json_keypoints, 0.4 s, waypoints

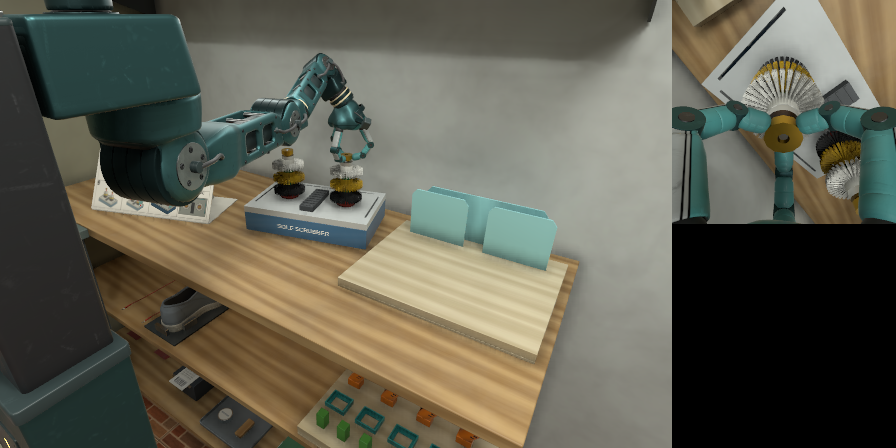R 691 107 1008, -1 0 -100, -57 82 1, 28, tips 0 -22 135, 18 11 135, -20 12 135. Base. Camera -215 -488 1366, 73 51 -45, 57 -82 0
{"arm": {"points": [692.1, 106.9, 1127.6, 704.6, 87.3, 1007.4, 677.5, 126.5, 1007.7], "thumb": [0.0, -22.1, 135.1], "index": [18.2, 10.5, 134.5], "middle": [-20.2, 11.6, 135.4]}, "base": [0.0, 0.0, 0.000]}

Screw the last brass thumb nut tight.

{"arm": {"points": [691.7, 107.7, 1128.6, 710.1, 89.0, 1008.7, 673.2, 125.3, 1008.5], "thumb": [0.0, -24.4, 135.6], "index": [19.9, 11.9, 134.9], "middle": [-21.4, 12.8, 135.7]}, "base": [0.2, 0.0, 0.000]}
